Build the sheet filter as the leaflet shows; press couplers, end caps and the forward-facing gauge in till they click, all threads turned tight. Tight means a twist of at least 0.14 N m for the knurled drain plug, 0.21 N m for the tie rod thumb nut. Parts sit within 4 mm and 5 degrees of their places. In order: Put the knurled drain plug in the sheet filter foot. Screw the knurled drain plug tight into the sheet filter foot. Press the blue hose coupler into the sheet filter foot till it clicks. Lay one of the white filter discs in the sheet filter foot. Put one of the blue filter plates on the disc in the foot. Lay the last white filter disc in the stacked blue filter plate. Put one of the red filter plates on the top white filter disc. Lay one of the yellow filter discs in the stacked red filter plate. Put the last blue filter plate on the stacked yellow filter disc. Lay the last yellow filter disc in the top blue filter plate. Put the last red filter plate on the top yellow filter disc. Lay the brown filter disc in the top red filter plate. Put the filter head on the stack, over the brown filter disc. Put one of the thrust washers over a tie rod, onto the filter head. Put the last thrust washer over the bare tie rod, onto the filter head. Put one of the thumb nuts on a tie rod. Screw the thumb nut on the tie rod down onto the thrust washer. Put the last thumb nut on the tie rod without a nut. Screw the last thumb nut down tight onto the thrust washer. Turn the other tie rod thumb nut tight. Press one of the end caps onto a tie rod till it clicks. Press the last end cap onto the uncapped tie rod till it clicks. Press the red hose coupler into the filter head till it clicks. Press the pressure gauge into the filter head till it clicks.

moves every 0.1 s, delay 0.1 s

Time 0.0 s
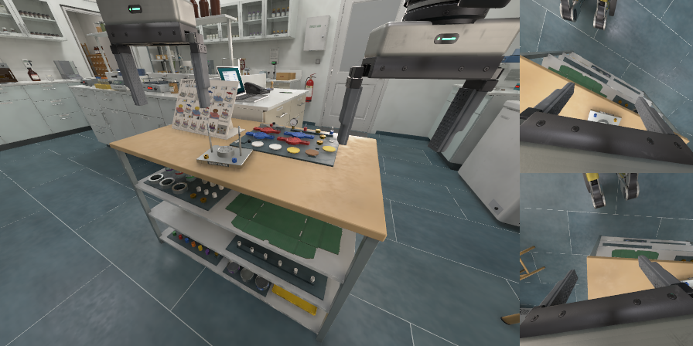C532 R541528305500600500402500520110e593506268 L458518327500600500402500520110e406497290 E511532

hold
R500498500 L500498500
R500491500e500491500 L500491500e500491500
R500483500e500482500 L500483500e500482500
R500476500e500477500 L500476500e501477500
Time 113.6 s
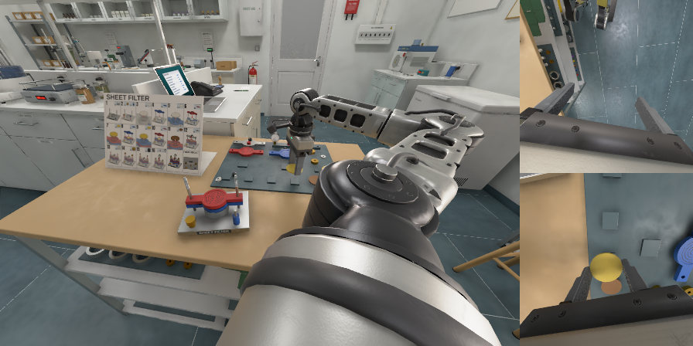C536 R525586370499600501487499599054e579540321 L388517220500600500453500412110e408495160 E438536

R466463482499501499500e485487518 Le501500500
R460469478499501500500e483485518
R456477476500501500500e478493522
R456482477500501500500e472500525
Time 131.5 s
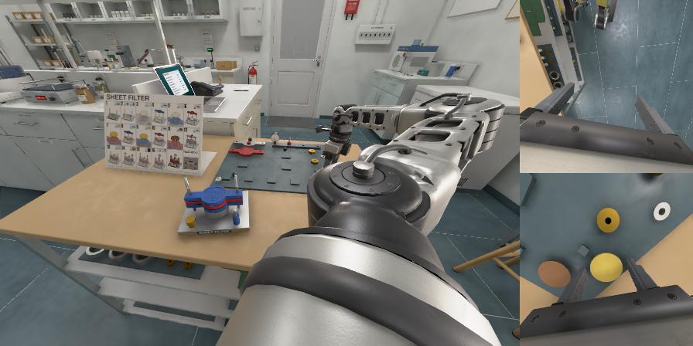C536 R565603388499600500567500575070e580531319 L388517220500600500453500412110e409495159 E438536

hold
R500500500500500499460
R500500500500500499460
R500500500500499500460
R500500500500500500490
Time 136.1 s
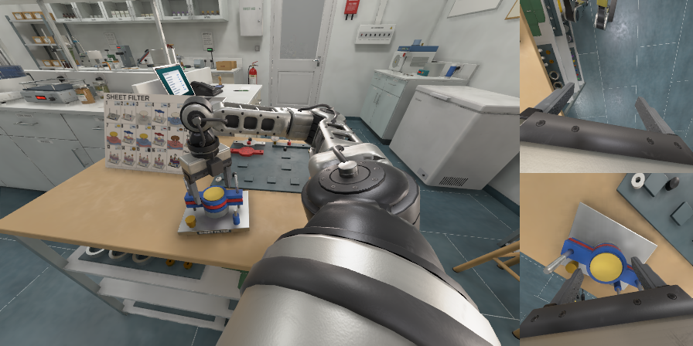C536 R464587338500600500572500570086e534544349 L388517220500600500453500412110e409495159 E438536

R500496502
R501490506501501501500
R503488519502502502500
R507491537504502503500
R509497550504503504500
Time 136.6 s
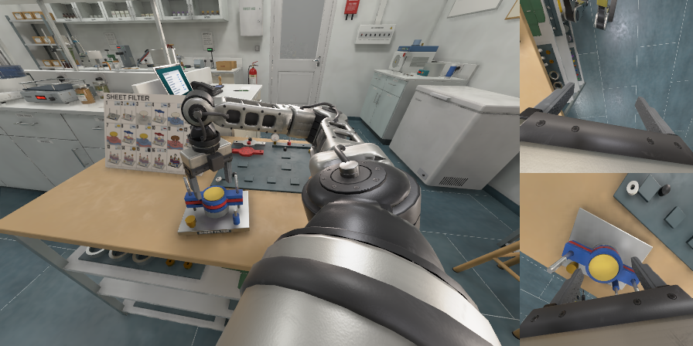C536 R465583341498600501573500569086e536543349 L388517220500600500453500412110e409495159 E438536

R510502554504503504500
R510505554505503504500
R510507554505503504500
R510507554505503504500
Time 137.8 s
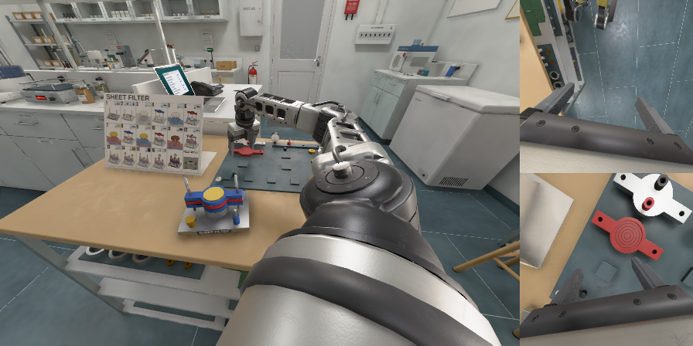C536 R478591410484596523581500559086e540543348 L388517220500600500453500412110e409495159 E438536

R505506533504502502500
R502503519
R500501508501501501500
hold
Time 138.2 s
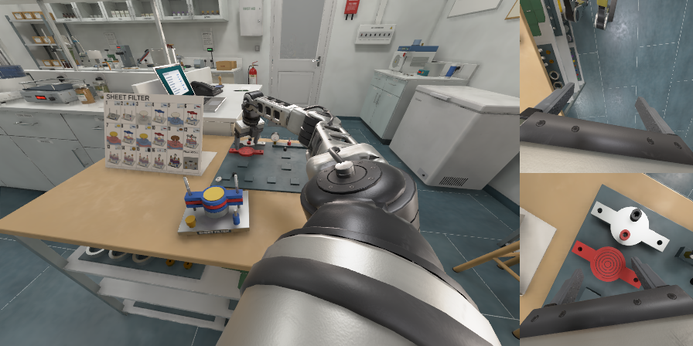C536 R482594424481594528583500556086e532546349 L388517220500600500453500412110e409495159 E438536

hold
hold
R499508501
R498516502500499500500
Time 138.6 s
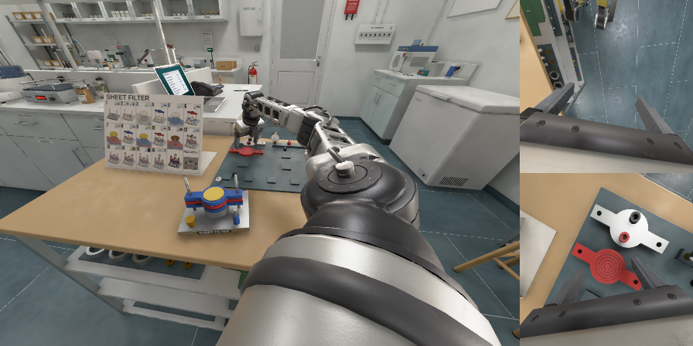C536 R481594425481594528583500556086e532546349 L388517220500600500453500412110e409495159 E438536

R498519501e498503499
R499516500e500502499
R500509500
hold
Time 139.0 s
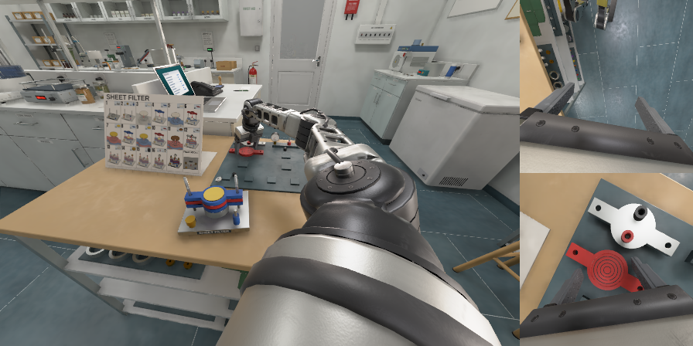C536 R481601425481594528583500556086e530547349 L388517220500600500453500412110e409495159 E438536

hold
hold
R500499500500500500460
R500500500500500500460
R500500500500500500460
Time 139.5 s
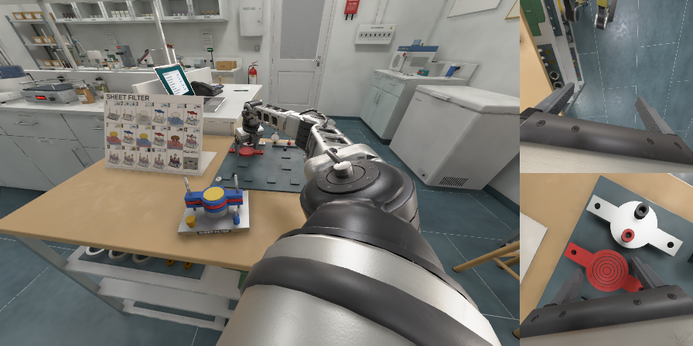C536 R481601425481594528583500556077e530547349 L388517220500600500453500412110e409494159 E438536

R500500500500500500490
R499496498500500500490
R498488494500499500490
R497483488
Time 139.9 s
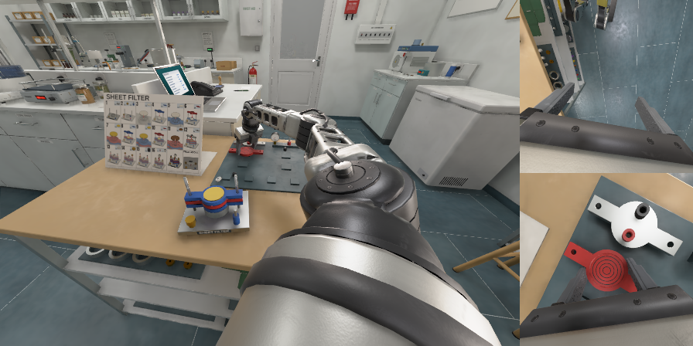C536 R480600424481594528583500556070e531547349 L388517220500600500453500412110e409494159 E438536

R496484482500499500500
R495487476500498500500
R495488472
R494487470499498500500
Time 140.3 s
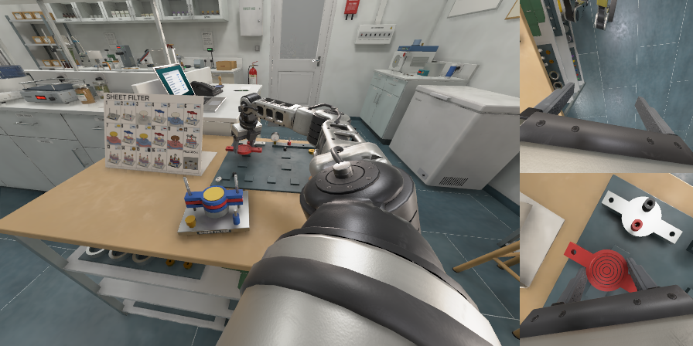C536 R478594416480594528581500558070e537544348 L388517220500600500453500412110e409494159 E438536

R492487468499498500500
R493488469500498500500
R494489473500498500500
R494489473499498500500
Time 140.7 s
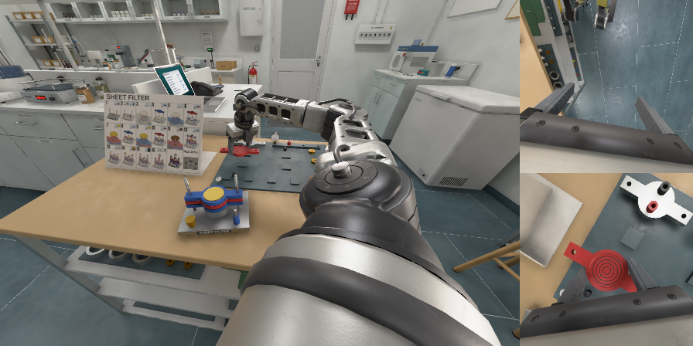C536 R476588403480594528580499560070e545541346 L388517220500600500453500412110e409494159 E438536

R492487468499498500500
R493486468500498500500
R494488475
R494489475499498500500
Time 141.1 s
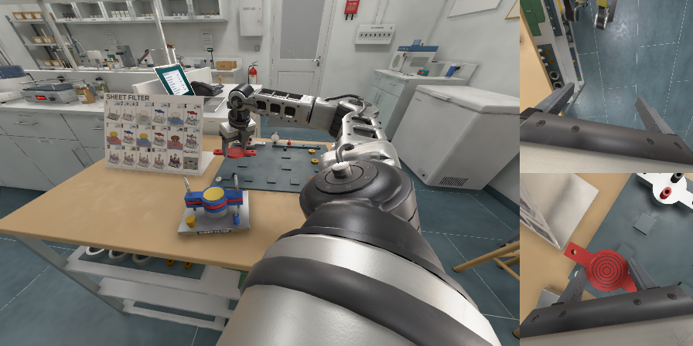C536 R472583390479594527578499563070e549538345 L388517220500600500453500412110e409495160 E438536

R492487468499498500500
R492486466500498500500
R494489474500498500500
R495490476
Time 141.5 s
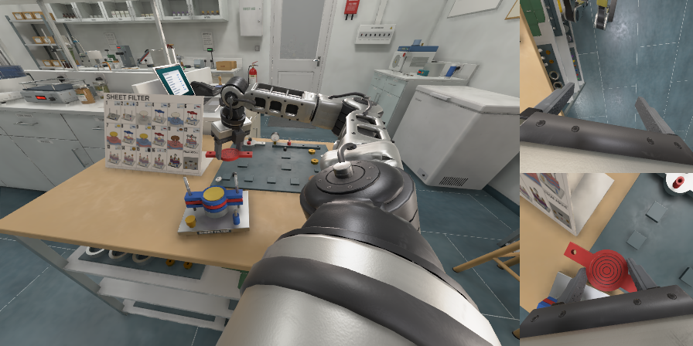C536 R469578377478594526576500565070e550537344 L388517220500600500453500412110e409495160 E438536

R493487468499498500500
R492486466500498500500
R493489473500498500500
R494490475500498500500
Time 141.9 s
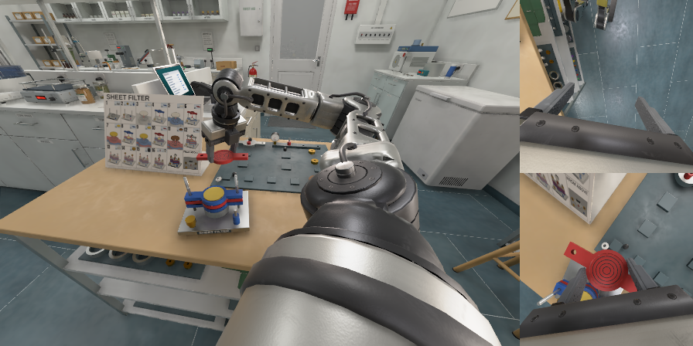C536 R466573365477594526575500566070e549537345 L388517220500600500453500412110e409495160 E438536

R495488468499498500500
R495486465500498500500
R496488467500498500500
R498491470
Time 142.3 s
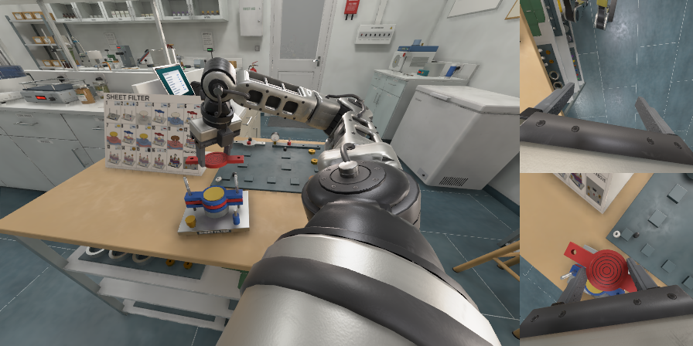C536 R464567350476594525572500569070e544539346 L388517220500600500453500412110e409494159 E438536

R499493471499498500500
R499499476e492500503
R499508482500498500500e496499501
R499510489e499500500
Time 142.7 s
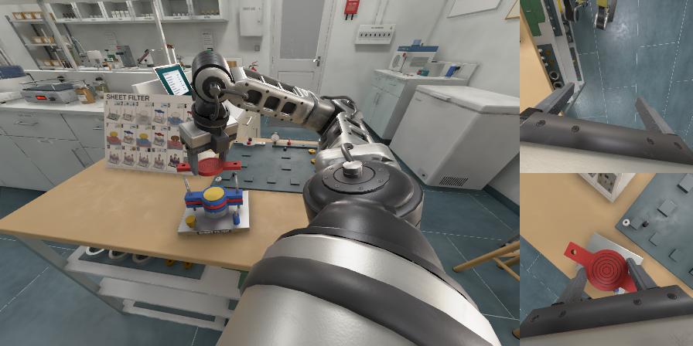C536 R463566340476594524571500570070e541539347 L388517220500600500453500412110e409495159 E438536

R500505495
hold
hold
hold
R500503501
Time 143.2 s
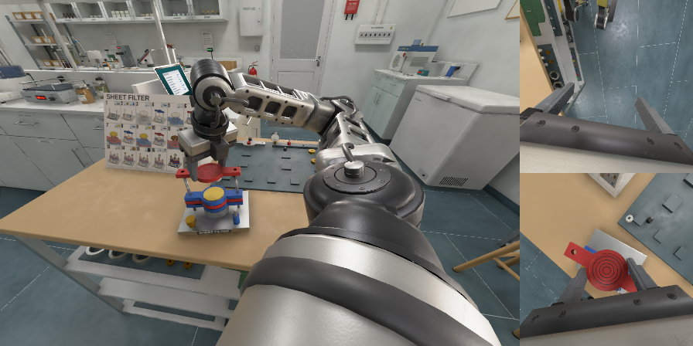C536 R463568338476594524570500571070e541539347 L388517220500600500453500412110e409494159 E438536

R500507501500499500500
R500509500
R500511500
R500518500
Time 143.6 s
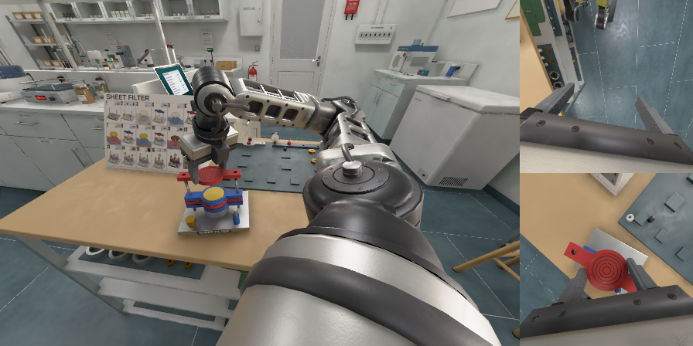C536 R463571338476594524570500572070e542539347 L388517220500600500453500412110e409494159 E438536

R500525500
R500526500
R500522500
R500516500
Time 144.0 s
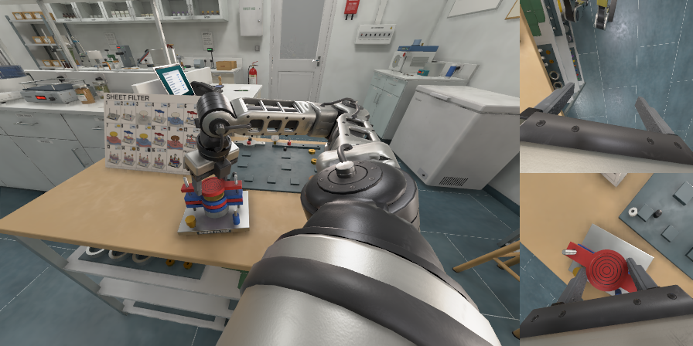C536 R463581338476594524570500572070e545540346 L388517220500600500453500412110e409494159 E438536

R500510500
hold
hold
hold
R500501500500500500511
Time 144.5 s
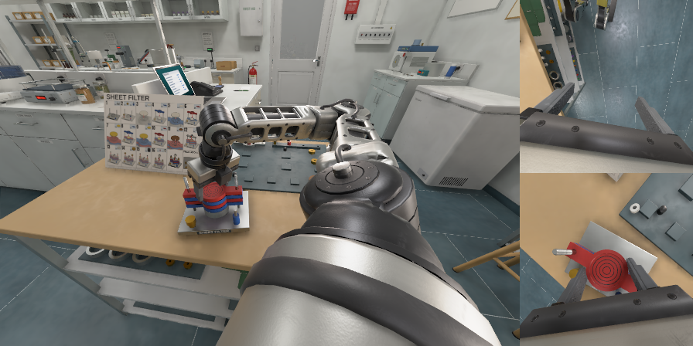C536 R463585338475594524570500571070e546540346 L388517220500600500453500412110e409495159 E438536

hold
hold
hold
R501495500499500499500
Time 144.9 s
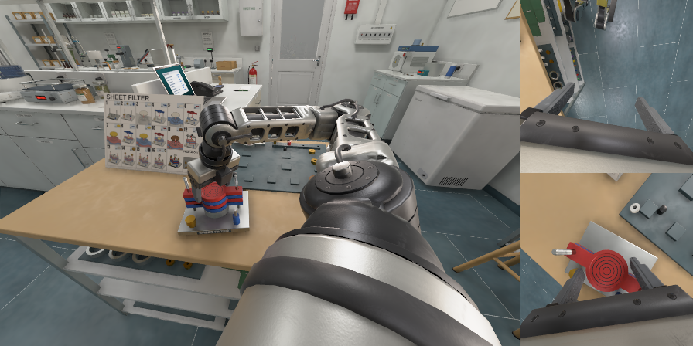C536 R463585338475594524570500571081e546540346 L388517220500600500453500412110e409494159 E438536

R501487501
R503482509498500499500
R509483521498500498500
R512488527498499497500
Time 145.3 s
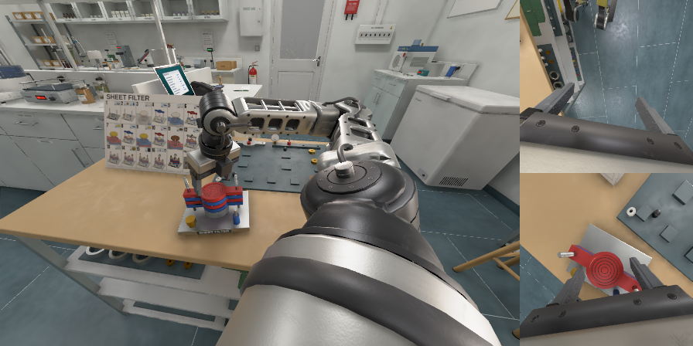C536 R464579341477595522570501572081e546539346 L388517220500600500453500412110e409495159 E438536

R510496523498499498500
R513502522498500498500
R521505527498500497500
R526505526498499497500
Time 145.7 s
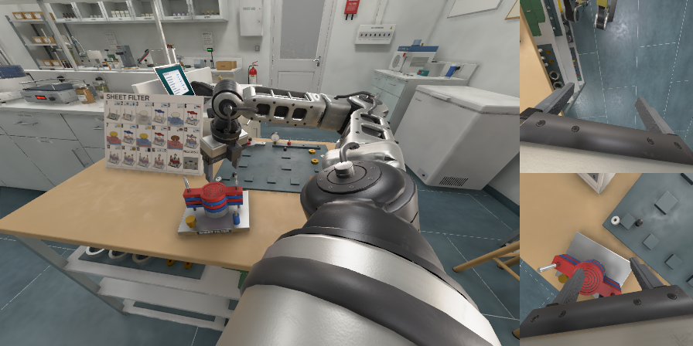C536 R470578352480596519569500572081e552536343 L388517220500600500453500412110e409494159 E438536

R525504517
R525504509498500498500
R530505507498500498500e522490484
R534505508498500498500
